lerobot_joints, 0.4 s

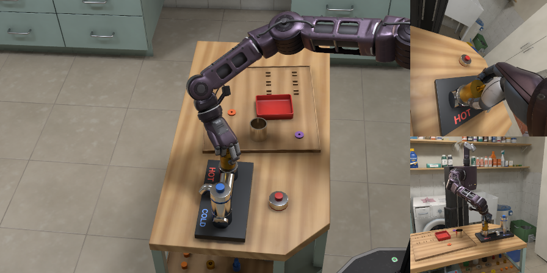R joints 80 50 -104 57 135 -77 -109, 501 -288 107, 0 0 -100, -23 97 0, 34, tips 12 14 104, 19 62 105, 5 61 106, -9 36 47, -18 35 43. Torso joints 763. Base. Camera 886 755 1319, -21 -67 -72, -93 35 -6
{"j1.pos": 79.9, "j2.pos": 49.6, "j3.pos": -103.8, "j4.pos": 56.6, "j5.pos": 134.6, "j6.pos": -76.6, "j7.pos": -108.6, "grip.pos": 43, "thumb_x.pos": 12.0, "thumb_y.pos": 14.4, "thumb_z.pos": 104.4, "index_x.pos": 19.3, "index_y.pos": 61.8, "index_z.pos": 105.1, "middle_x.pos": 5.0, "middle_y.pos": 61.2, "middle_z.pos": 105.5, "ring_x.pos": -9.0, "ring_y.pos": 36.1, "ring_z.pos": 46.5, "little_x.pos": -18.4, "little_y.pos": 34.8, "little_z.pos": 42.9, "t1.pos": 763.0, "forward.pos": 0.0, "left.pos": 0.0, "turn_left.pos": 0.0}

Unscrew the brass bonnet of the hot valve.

{"j1.pos": 79.7, "j2.pos": 48.5, "j3.pos": -103.5, "j4.pos": 55.0, "j5.pos": 134.4, "j6.pos": -79.0, "j7.pos": -111.2, "grip.pos": 24, "thumb_x.pos": 13.3, "thumb_y.pos": 32.0, "thumb_z.pos": 100.5, "index_x.pos": 18.4, "index_y.pos": 50.2, "index_z.pos": 103.2, "middle_x.pos": 5.3, "middle_y.pos": 51.1, "middle_z.pos": 102.4, "ring_x.pos": -9.2, "ring_y.pos": 36.4, "ring_z.pos": 46.2, "little_x.pos": -18.0, "little_y.pos": 34.8, "little_z.pos": 43.0, "t1.pos": 763.0, "forward.pos": 0.0, "left.pos": 0.0, "turn_left.pos": 0.0}
